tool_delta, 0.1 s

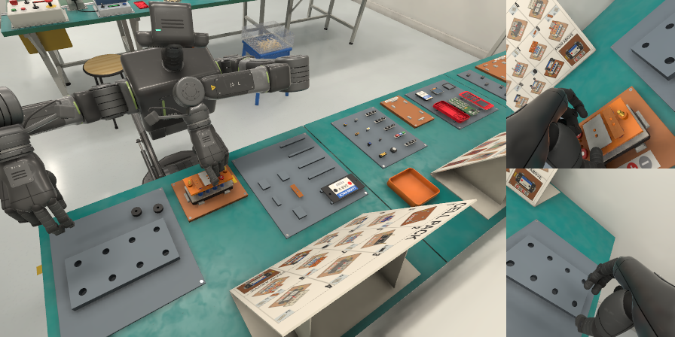R -363 492 293, 0 100 0, 51 0 -86, 38, tips 15 20 125, 24 74 125, 6 73 125, -10 40 66, -21 39 59. L -94 572 474, 2 100 2, -50 0 86, 30, tips 16 -16 108, 16 -78 107, 6 -44 71, -10 -40 62, -22 -40 56. Base. Camera 639, 4 75 66, 100 -5 0

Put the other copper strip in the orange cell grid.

R500500500500500500499t500500500i500500499m500500500r500500500l500500500 L482490470500500500501t500500500i500500500m500500503r500500502l500500502 B500500500
